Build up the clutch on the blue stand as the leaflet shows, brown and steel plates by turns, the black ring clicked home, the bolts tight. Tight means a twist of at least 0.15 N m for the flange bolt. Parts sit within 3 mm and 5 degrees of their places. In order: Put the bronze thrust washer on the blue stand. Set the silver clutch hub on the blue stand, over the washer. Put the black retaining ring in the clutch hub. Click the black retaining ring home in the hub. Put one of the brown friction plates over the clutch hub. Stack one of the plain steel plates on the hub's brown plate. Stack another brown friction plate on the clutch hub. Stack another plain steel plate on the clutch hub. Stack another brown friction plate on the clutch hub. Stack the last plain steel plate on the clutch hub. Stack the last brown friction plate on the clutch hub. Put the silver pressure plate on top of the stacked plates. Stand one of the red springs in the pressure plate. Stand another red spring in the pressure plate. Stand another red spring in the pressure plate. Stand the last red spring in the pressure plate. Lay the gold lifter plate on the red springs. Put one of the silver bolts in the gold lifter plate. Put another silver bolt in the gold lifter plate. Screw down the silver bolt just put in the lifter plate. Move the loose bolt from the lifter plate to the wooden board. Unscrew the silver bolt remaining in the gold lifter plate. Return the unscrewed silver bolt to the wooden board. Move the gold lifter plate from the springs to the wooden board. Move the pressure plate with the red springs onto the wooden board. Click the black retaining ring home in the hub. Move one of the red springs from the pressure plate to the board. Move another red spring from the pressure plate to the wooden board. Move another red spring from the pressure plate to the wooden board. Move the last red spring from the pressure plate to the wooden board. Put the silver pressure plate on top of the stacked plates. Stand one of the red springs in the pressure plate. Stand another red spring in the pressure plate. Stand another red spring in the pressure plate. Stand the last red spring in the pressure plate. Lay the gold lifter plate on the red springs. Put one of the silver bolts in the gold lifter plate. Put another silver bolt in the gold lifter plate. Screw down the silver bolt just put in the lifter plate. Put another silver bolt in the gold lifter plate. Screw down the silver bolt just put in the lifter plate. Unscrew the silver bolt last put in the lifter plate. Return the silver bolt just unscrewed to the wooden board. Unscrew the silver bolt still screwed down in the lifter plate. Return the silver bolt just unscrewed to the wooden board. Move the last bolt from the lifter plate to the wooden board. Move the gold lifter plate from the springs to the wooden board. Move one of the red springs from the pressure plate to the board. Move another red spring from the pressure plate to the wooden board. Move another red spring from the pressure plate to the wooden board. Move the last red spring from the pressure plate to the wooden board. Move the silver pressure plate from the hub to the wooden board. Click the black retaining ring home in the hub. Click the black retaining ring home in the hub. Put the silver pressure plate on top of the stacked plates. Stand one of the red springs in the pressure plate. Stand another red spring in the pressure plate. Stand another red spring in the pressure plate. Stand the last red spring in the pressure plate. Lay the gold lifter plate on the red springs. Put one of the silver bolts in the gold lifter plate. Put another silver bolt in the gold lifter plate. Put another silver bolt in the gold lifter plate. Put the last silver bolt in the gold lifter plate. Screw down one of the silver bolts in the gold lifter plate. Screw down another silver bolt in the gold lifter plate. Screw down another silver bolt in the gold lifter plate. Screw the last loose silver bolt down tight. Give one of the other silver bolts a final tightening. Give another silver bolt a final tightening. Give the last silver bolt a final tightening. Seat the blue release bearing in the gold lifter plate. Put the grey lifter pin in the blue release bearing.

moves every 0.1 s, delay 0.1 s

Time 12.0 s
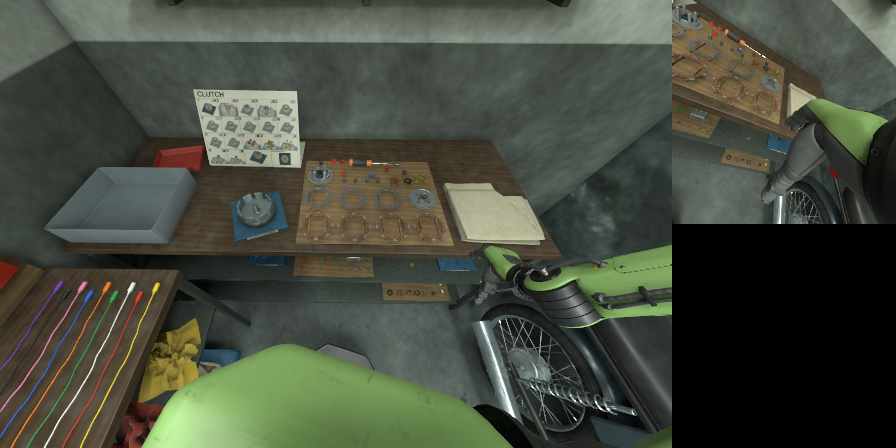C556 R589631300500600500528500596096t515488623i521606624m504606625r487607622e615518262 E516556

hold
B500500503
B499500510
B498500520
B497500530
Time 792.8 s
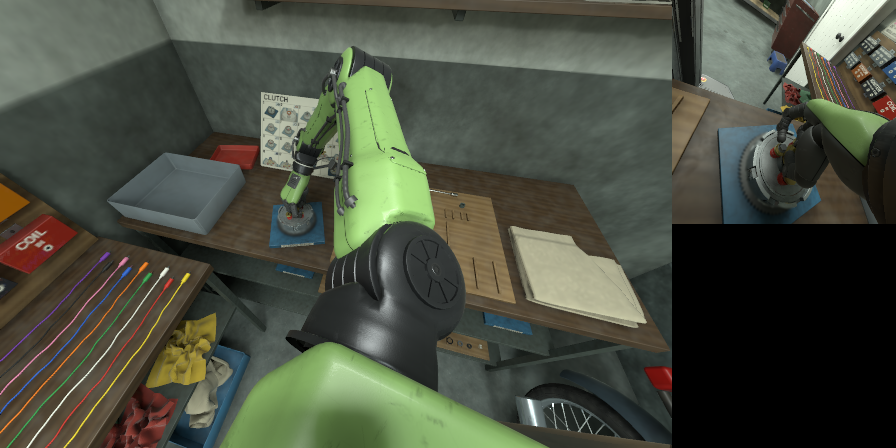C552 R473642373500600504442504418000t508536606i527557609m507544570r490541562e513540355 E434552

Rt510497500i491503500
Rt507500499i494499499
Rt503504499i498495498
Rt501508498i501491497
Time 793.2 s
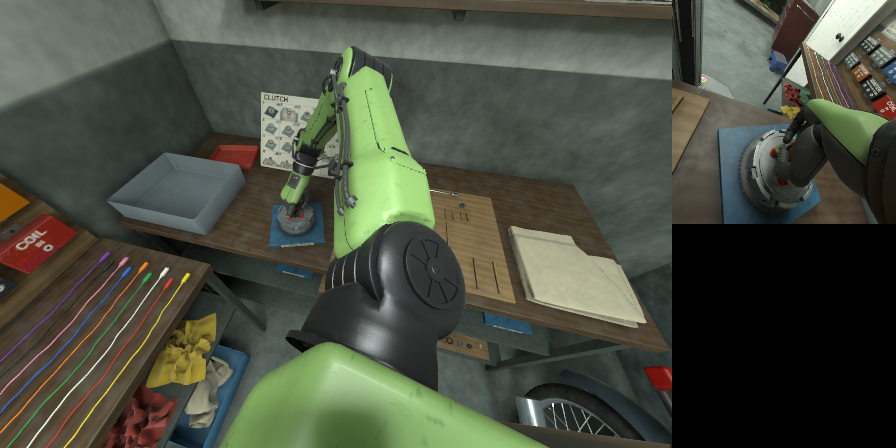C552 R473642373500600504442504418003t519534605i518560608m507544570r490541562e513540355 E434552

Rt500508498i501490497
Rt499507497
Ri502492497
Rt499507496i502492496
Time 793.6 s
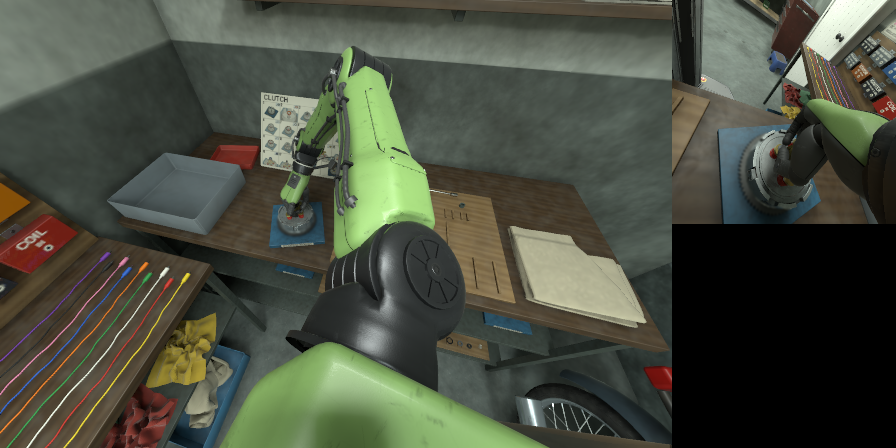C552 R473642373500600504442504418000t518535606i518557609m507544570r490541562e513540355 E434552

Rt498508496
hold
hold
Rt499508496i502492496
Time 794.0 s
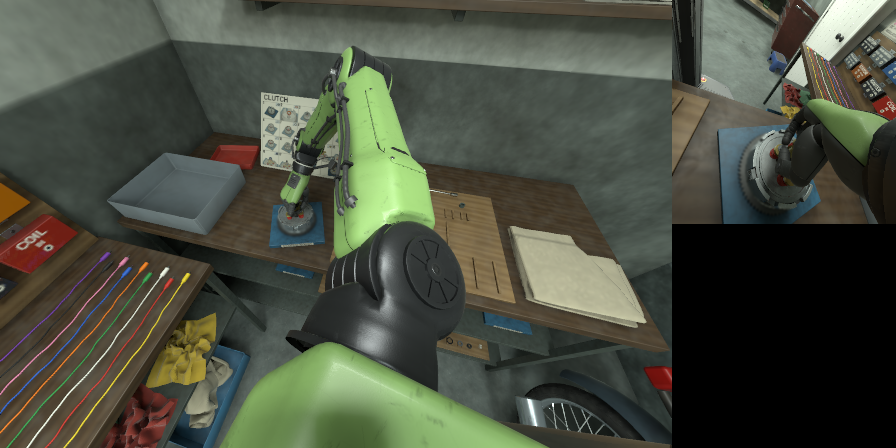C552 R473642373500600504442504418000t517536606i519557608m507544570r490541562e513540355 E434552

hold
hold
Rt499499500i501502500
Rt498498500i501504500
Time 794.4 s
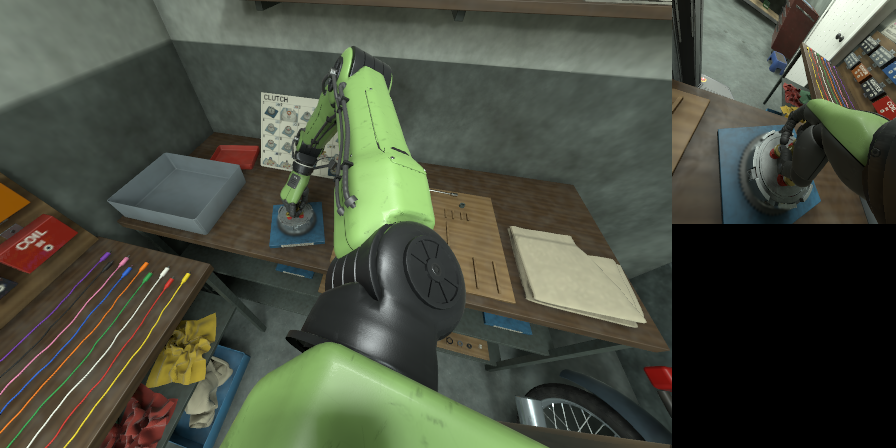C552 R473642373500600504442504418000t515536606i522556608m507544570r490541562e513540355 E434552

Rt499497500
Rt501497500i499504500
Rt504498500i496502500
Rt505499500i495501500
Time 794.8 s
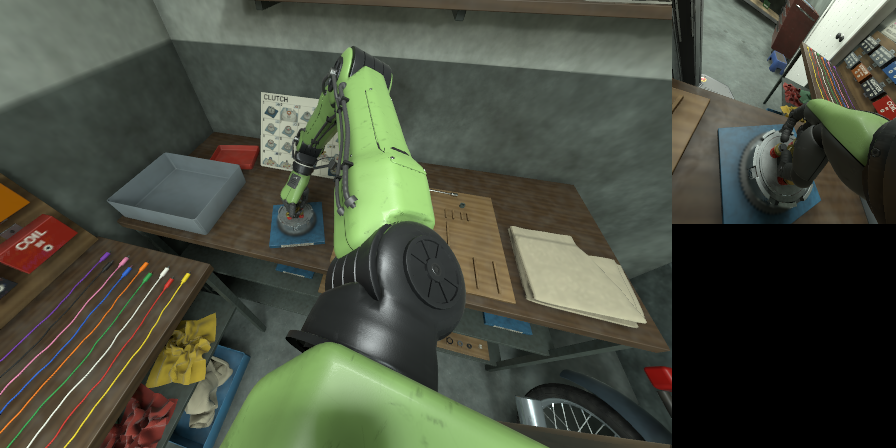C552 R473642373500600504442504418003t514534606i523560608m507544570r490541562e513540355 E434552

Rt504500500
Rt502503499i499496499
Rt501506498i501492498
Rt500509497i501490497
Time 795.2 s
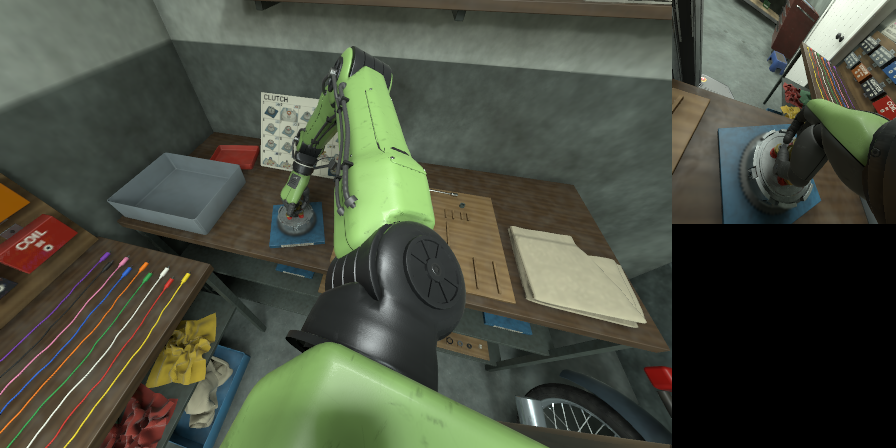C552 R473642373500600504442504418002t519535605i518559608m507544570r490541562e513540355 E434552

Rt499507498i501492498
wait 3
Rt499507496i502492496
hold
hold
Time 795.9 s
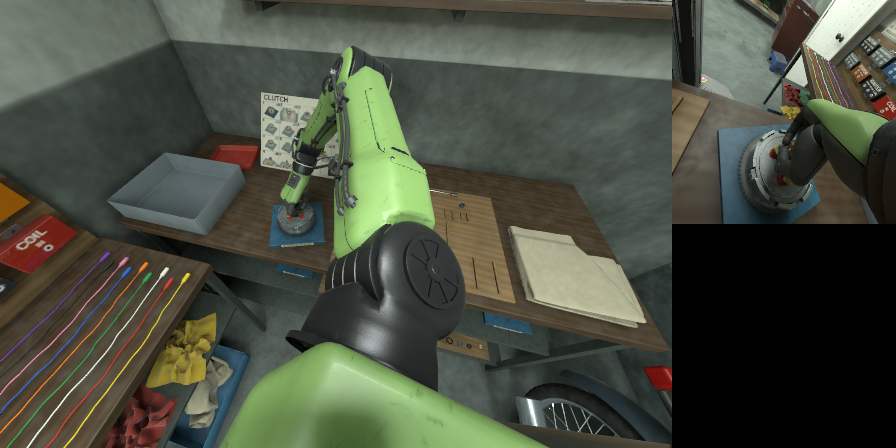C552 R473642373500600504442504418000t518536606i519557609m507544570r490541562e513540355 E434552

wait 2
Rt499499500i500501500
Rt499498499i500504499
Rt499497499
Rt500497500i500504500
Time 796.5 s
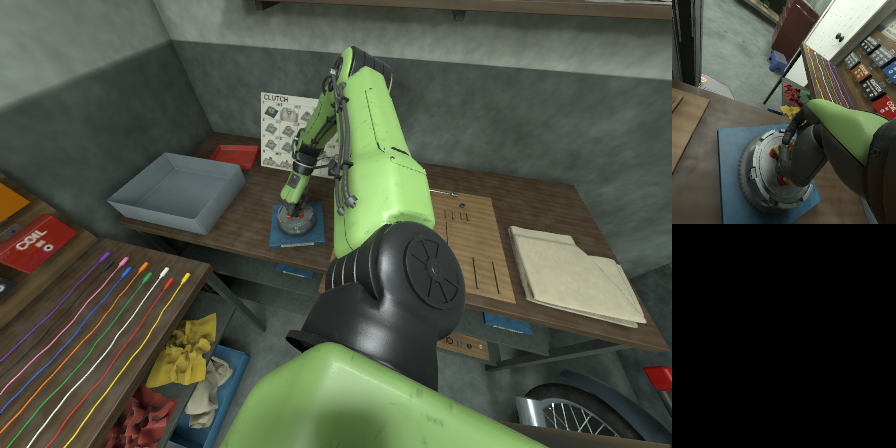C552 R473642373501600504442504418001t517535605i520558608m507544570r490541562e513540355 E434552

Rt501498500i499502500
Rt502499500i498501500
Rt503500500
Rt502502500i500498500
